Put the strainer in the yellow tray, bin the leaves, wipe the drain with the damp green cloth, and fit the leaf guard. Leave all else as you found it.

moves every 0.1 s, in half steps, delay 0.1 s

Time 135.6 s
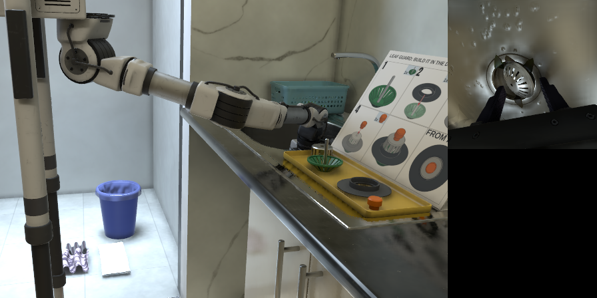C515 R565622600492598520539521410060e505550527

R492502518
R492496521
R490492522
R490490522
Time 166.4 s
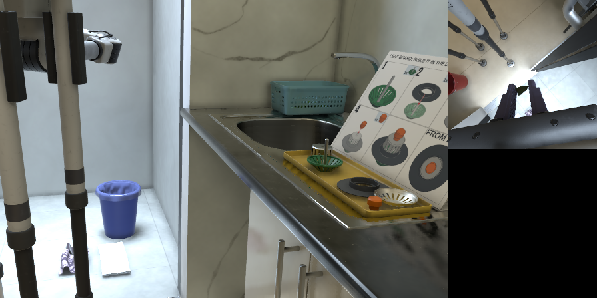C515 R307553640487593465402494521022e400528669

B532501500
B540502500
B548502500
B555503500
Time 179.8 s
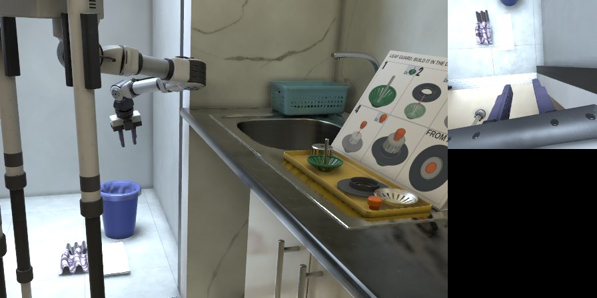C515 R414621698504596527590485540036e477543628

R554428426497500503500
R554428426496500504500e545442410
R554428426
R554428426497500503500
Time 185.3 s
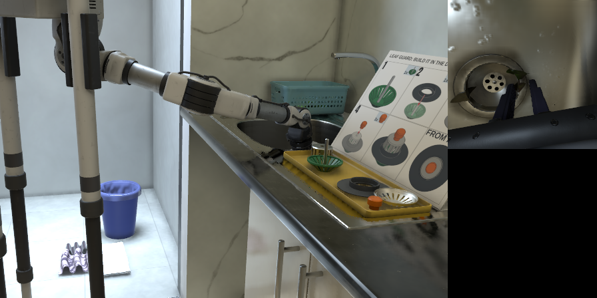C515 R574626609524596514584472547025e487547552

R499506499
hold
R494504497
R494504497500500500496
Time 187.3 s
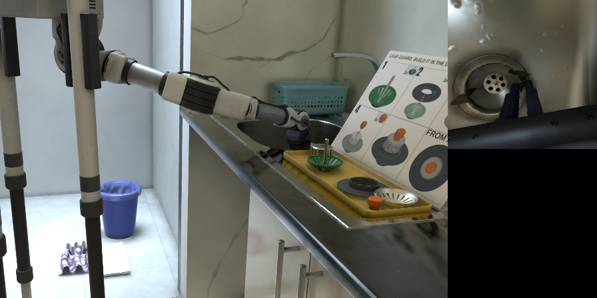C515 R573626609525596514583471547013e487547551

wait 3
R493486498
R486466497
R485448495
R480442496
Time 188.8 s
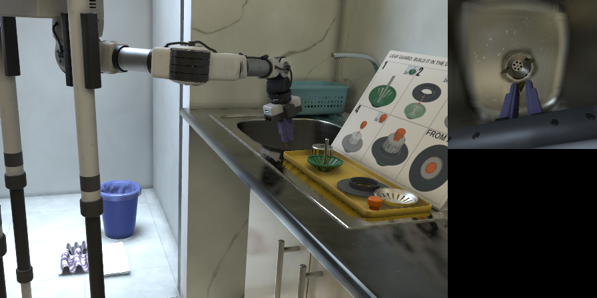C515 R553586606524597510585474547013e481525532

R411426518498500507500
R404436525501500507500
R397454532502502509500e487468485
R392468539502502509500e491474490
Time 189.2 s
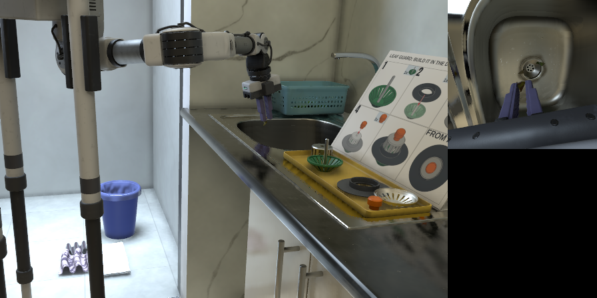C515 R535571610521597509586477546013e477515527

R390480543504500510500e496482498
R389490544504500510500e499492501
R389492547504502510500e504494507
R389496550505502512500e508494512
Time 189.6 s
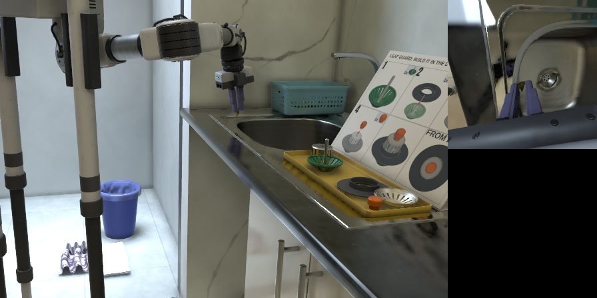C515 R512567618515598511587481545012e475511526

R389496550507500510500e510496517
R389498550505500509500e515496522
R389498550504500510500e520496531
R390500549504500510500e524498538
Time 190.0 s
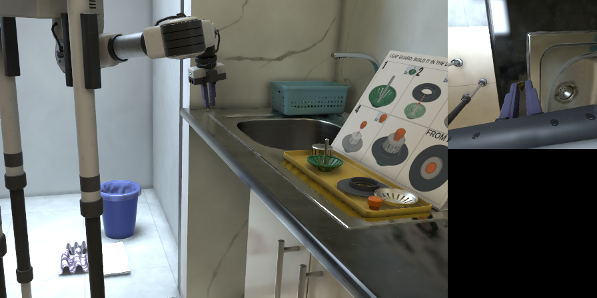C515 R489567628510599514589485544012e477510529

R393504552505500509500e526496547
R394510556505500509500e531496558
R398518557504500507500e535500574
R402526562505500506500e536502584
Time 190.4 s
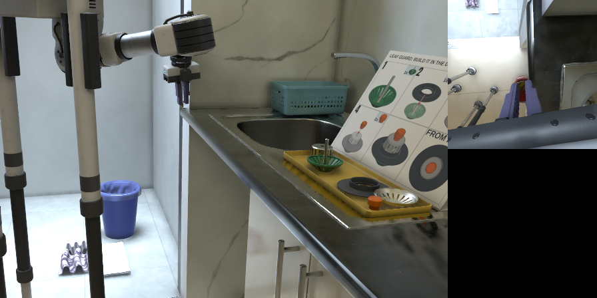C515 R467568639504598517589489543012e483508539

R409536564504502504500e535506598
R415544567506502503500e530508610
R423554570
R430562569504500499500
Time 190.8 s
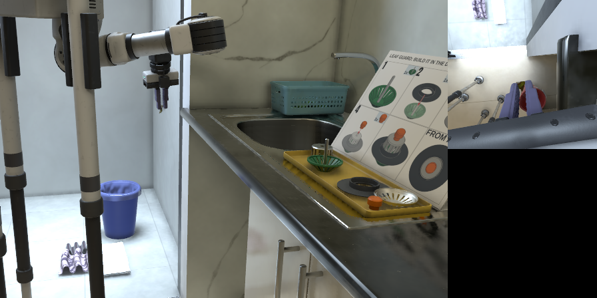C515 R449576653502598520590490542012e490509559

R437568571
R446572571503502497500
R450574573504502496500e493540620
R451576571504502496500
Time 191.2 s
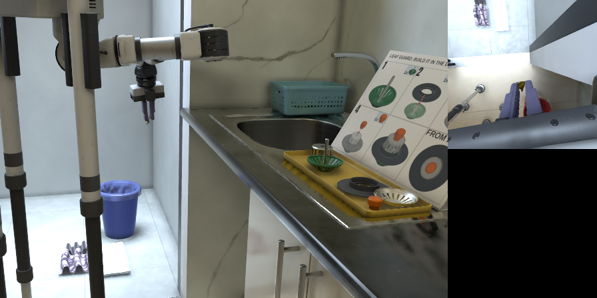C515 R437590668503598521591488541012e493516585

R451578571504502496500
R451578571504502496500
R453576573503502494500e464556597
R453576573503502494500e457548596
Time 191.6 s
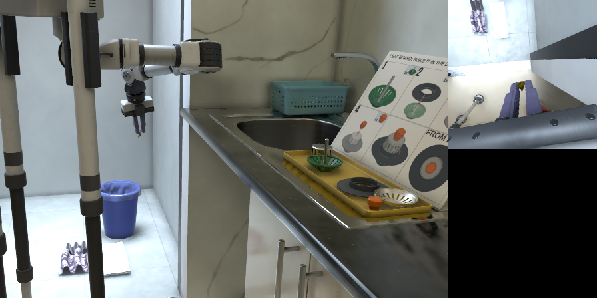C515 R426607683506597524591484539012e489527608

R453578573504502496500
R453578573504502496500
R453576573504502496500
R453576573503500494500e436550572
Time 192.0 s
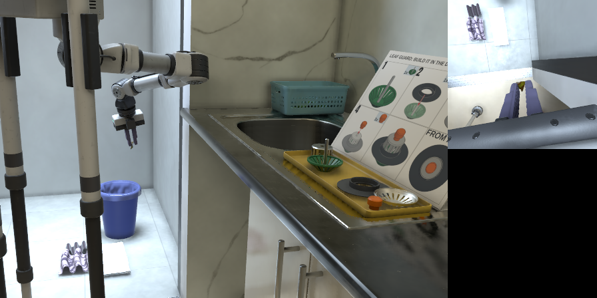C515 R416623698510596525591481537012e479538626

R457580572504500496500e433550563
R463584572504502496500e434554552
R473590568507502496500e434556544
R480594564507502496500e435556535
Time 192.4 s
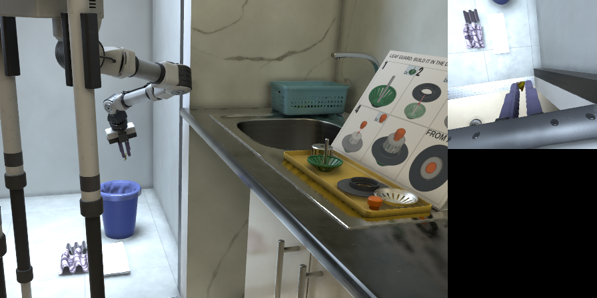C515 R407640712513595527591477536012e465549640

R494598559509502498500e441558521
R506602554511502498500e446558512
R523604544513500499500e457558501
R537604534514500501500e466558490
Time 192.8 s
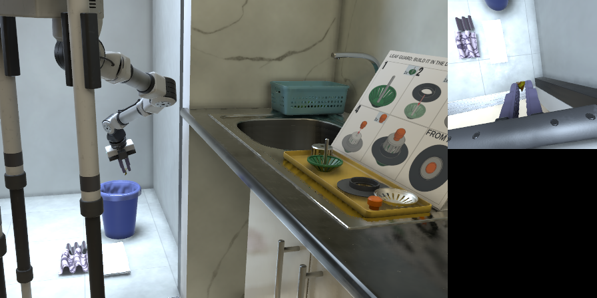C515 R406660724515593533590473533012e452561646

R553600525514500501500e477556480
R563596516514500501500e481554474
R575590505514500501500e490550468
R581584497514500503500e495548464
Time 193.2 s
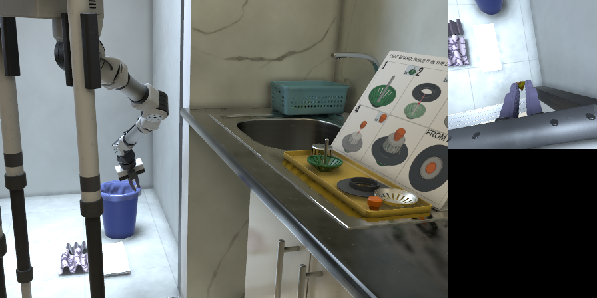C515 R416681728515590541591471531012e445572643

R585578493514500503500e496546463
R583570490514500503500e493544469
R568556489510500502500
R550538492507500502500
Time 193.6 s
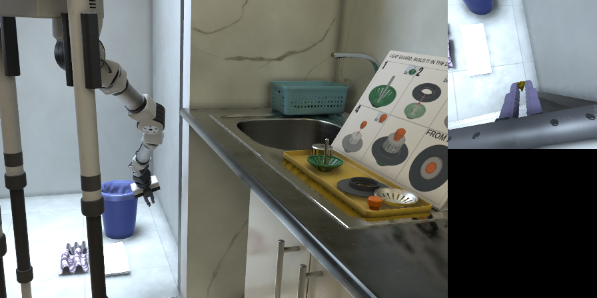C515 R432697727513586549591470528012e443582637

R529520496
hold
hold
hold
B501500500
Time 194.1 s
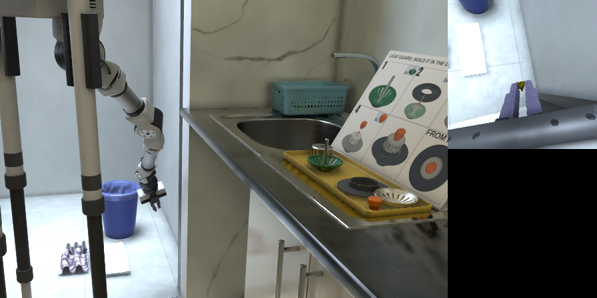C515 R437700726513585551591470527012e442585635

B505502502
B512504506
B522507512
B531510516
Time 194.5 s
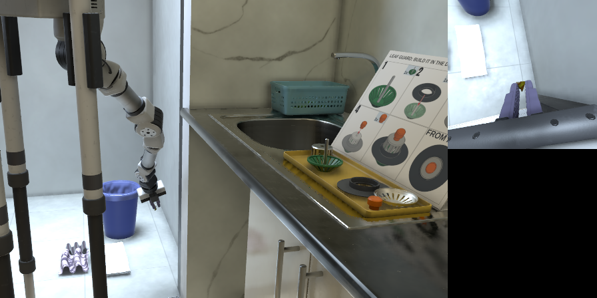C515 R436700730512585551591470528012e441585637

B540514520
B547517524
B553519528
B558520530
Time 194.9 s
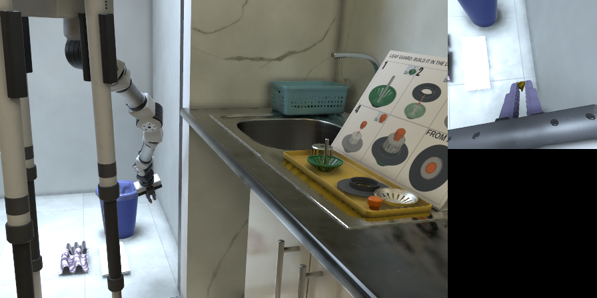C515 R428700751509585552589470534012e439585657

B563522532
B567524534
B568525536
B569525536
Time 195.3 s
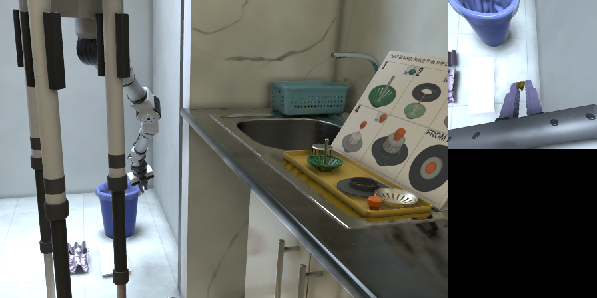C515 R413700783504585552586470542012e433585689

B568524535
B566523534
B563522533
B559521531
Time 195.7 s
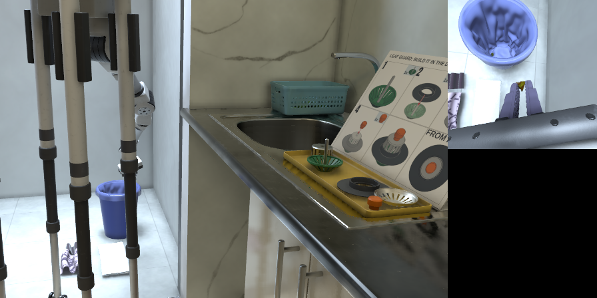C515 R393700814499585553581470550012e423585724

B554519528
B547517524
B540514520
B532511516
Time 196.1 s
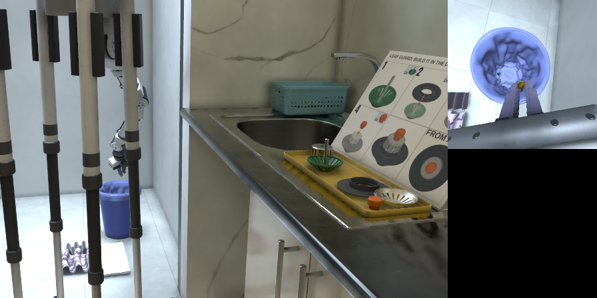C515 R376701837495585552577470556012e412585751

B523507512
B513504507
hold
hold
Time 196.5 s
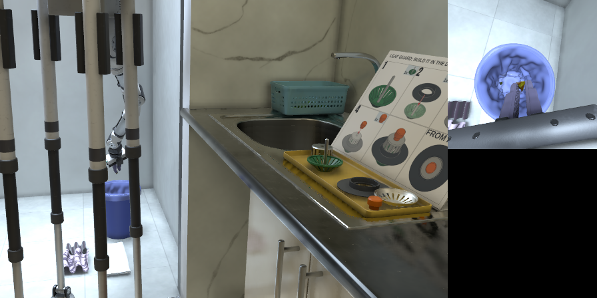C515 R369701846493585552575470559012e407585763

hold
hold
hold
hold
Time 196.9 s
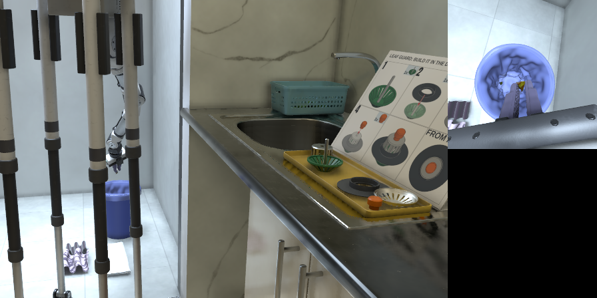C515 R369700846493585552575470559012e407585763

R500500500500500500518
hold
hold
hold
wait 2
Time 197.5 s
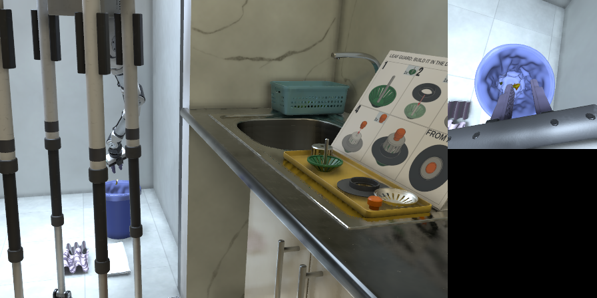C515 R369700846493585552575470559030e407585763

hold
hold
hold
hold
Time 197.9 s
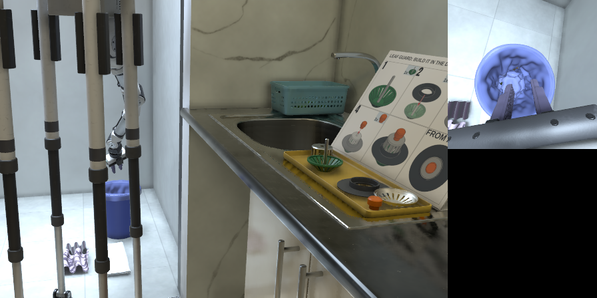C515 R369700846493585552575470559030e407585763

R500500497
hold
hold
hold
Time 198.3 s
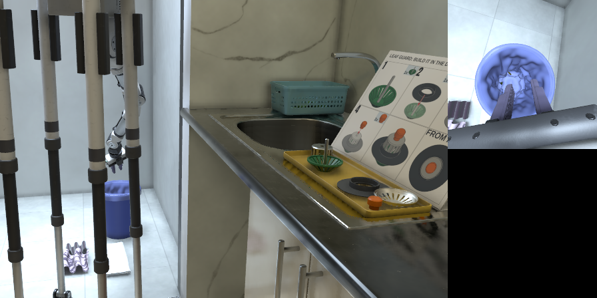C515 R369700846493585552575470559030e407585763

hold
hold
hold
B497499499
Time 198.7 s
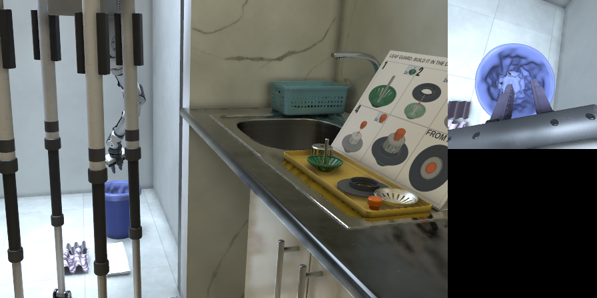C515 R369700846493585552575470559030e407585763

B491497495
B482494490
B472491485
B463488481
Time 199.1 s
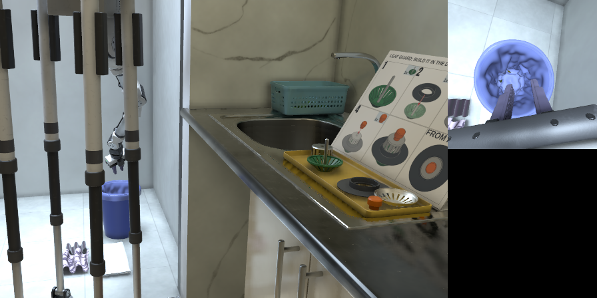C515 R373701842494585552576470558030e409585759

B455486477
B448484473
B442483469
B437481467
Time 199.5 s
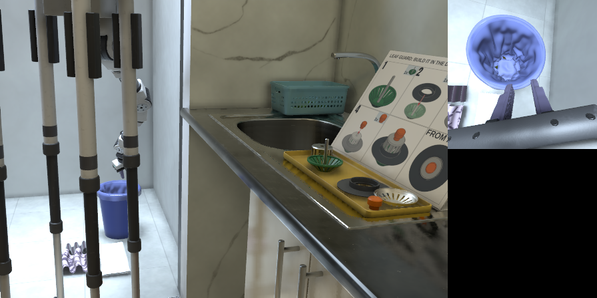C515 R387701824497585553579470553030e418585738

B433480465
B431480464
B430480463
B430480464
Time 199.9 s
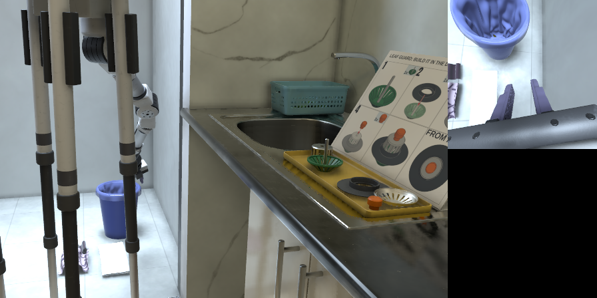C515 R407700794503585553584470545030e430585705

B432480465
B436480466
B440482468
B445483471
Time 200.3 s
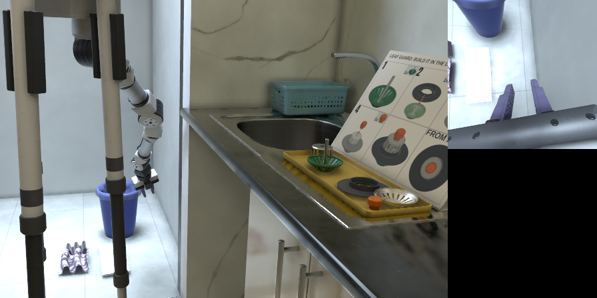C515 R425700761508585552588470536030e438585671

B451485474
B459487478
B468490483
B477493488
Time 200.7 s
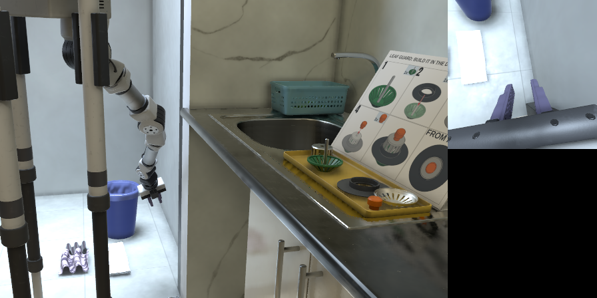C515 R436700735512585552591470529030e443585644

B486496493
hold
hold
hold
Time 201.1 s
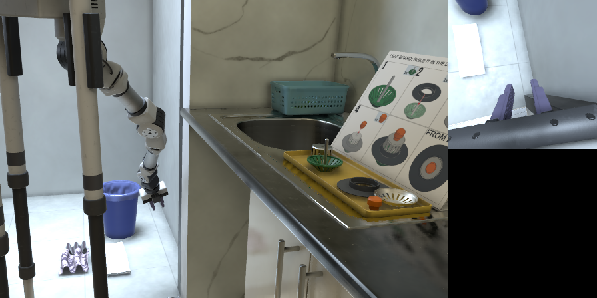C515 R439700727513585551591470527030e443585636

hold
hold
hold
R480488502497500500500
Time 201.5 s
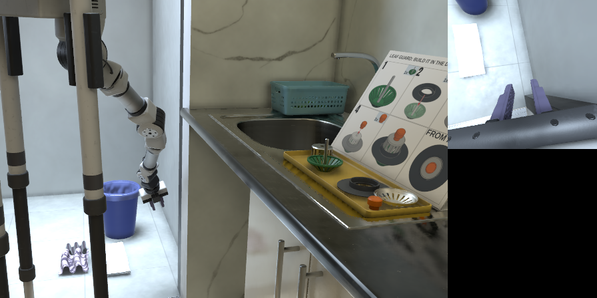C515 R439700727513585551591470527030e443585636

R457472506496500501500
R432456511493500501500
R417448513491498502500
R407440514491498502500e498464534
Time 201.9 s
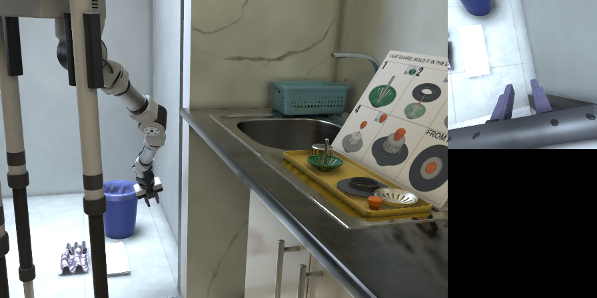C515 R431695728513586549592471528030e445582638

R409436513489498502500
R410430508489500502500
R413426503489500502500
R422418495490498504500e504458529
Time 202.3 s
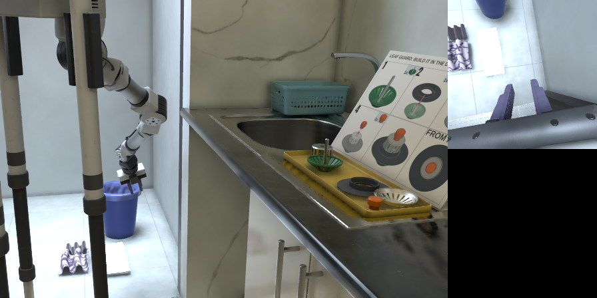C515 R412682731511590542592475531030e444575644

R430412488488498505500e513452523
R447406475488498505500e526452514
R461402463490498504500e538452506
R484400453490498504500e551450494
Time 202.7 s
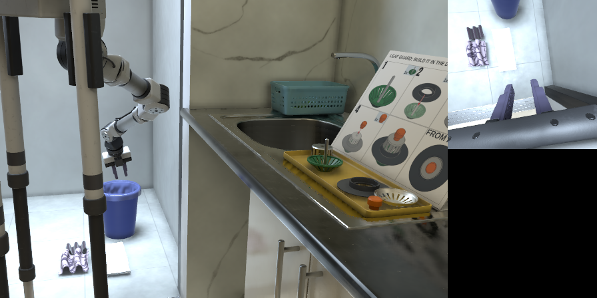C515 R397664728507593535592480534030e447566649

R501402445490498504500e559448484
R520406439491498502500e566450472
R530412435494498503500e570450464
R540418431494500503500e574448454
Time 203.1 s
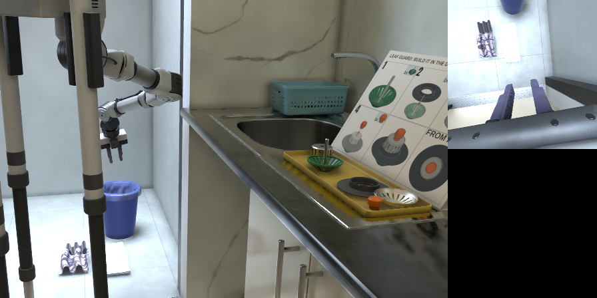C515 R396643717505595530592484537030e459555646

R549422429494500503500e573446447
R554426429496500504500e571448438
R559428431496498504500
R557428429
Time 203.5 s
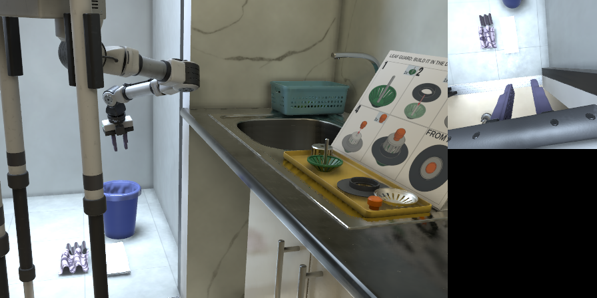C515 R405627703503596527592487538030e473545635

R556426430496500501500
R556428430494500503500
R557428432496500504500e548440410
R557428429496500504500
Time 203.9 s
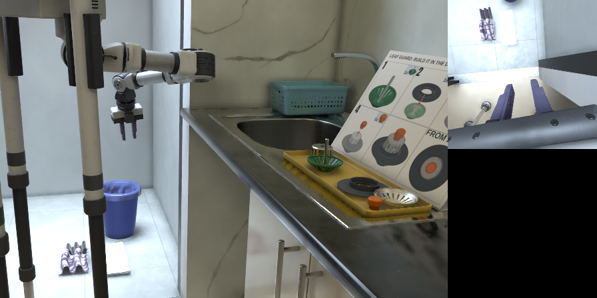C515 R416611688501597525591489539030e485534619

R557426429497498503500
R556426430497498503500
R557426432497500503500
R559428431496500504500
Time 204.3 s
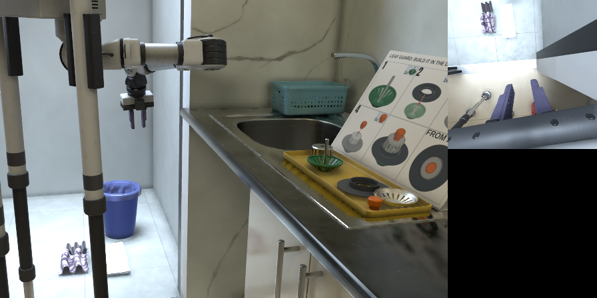C515 R428596673499597523591492541030e493523598

R561430431
R567434431496498501500e492454378
R573440434496498498506
R580446436496500498500
